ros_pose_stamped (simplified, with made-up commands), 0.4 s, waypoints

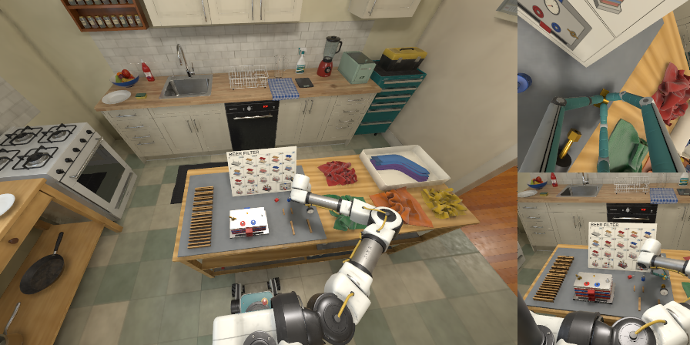R 624 -389 28, 27 -38 -88, 8 -91 41, 8, tips 0 -8 198, 11 5 199, -10 6 199. Base. Camera 83 -17 1007, 60 -7 -79, -11 -99 0
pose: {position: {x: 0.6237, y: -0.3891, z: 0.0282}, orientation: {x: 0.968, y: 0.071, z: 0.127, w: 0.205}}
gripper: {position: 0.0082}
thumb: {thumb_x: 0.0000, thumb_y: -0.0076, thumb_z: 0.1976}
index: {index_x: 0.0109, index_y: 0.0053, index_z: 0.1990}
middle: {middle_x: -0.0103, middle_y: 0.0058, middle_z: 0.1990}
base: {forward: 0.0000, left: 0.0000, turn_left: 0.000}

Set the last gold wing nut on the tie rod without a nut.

pose: {position: {x: 0.6200, y: -0.3831, z: 0.0445}, orientation: {x: 0.969, y: 0.072, z: 0.124, w: 0.202}}
gripper: {position: 0.0000}
thumb: {thumb_x: 0.0000, thumb_y: -0.0065, thumb_z: 0.1966}
index: {index_x: 0.0019, index_y: 0.0006, index_z: 0.1958}
middle: {middle_x: -0.0013, middle_y: 0.0012, middle_z: 0.1959}
base: {forward: 0.0006, left: 0.0005, turn_left: 0.000}
